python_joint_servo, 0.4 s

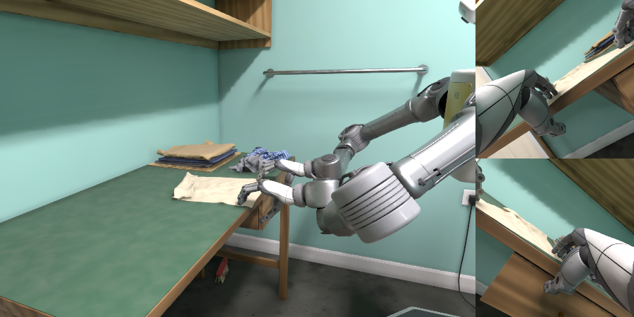R joints 52 36 -86 107 -25 -81 104, 663 -47 786, 65 2 -76, 76 2 65, 65, tips 12 11 134, 25 92 135, 6 93 135, -11 91 132. L joints 50 57 -90 115 -30 -71 114, 645 180 787, 65 -3 -76, -76 3 -65, 65, tips 12 -10 134, 25 -92 135, 7 -92 135, -11 -92 131. Torso joints 609. Base. Camera 360 1022 1171, 36 -90 -25, -93 -37 -1
right.servo_j([0.905, 0.633, -1.493, 1.862, -0.436, -1.413, 1.812])
right.gripper.move(0.065)
right.move_thumb(0.012, 0.011, 0.134)
right.move_index(0.025, 0.092, 0.135)
right.move_middle(0.006, 0.093, 0.135)
right.move_ring(-0.011, 0.091, 0.132)
left.servo_j([0.879, 0.993, -1.576, 2.006, -0.528, -1.247, 1.990])
left.gripper.move(0.065)
left.move_thumb(0.012, -0.010, 0.134)
left.move_index(0.025, -0.092, 0.135)
left.move_middle(0.007, -0.092, 0.135)
left.move_ring(-0.011, -0.092, 0.131)
torso.move(0.609)
base.move(0.000, 0.000, 0.000)

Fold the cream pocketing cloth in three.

right.servo_j([0.897, 0.639, -1.509, 1.907, -0.443, -1.453, 1.809])
right.gripper.move(0.063)
right.move_index(0.024, 0.090, 0.136)
right.move_middle(0.006, 0.090, 0.136)
right.move_ring(-0.011, 0.092, 0.132)
left.servo_j([0.873, 1.000, -1.577, 2.029, -0.524, -1.259, 1.981])
left.gripper.move(0.063)
left.move_thumb(0.012, -0.011, 0.134)
left.move_index(0.025, -0.090, 0.136)
left.move_middle(0.006, -0.089, 0.136)
left.move_ring(-0.011, -0.091, 0.131)
torso.move(0.608)
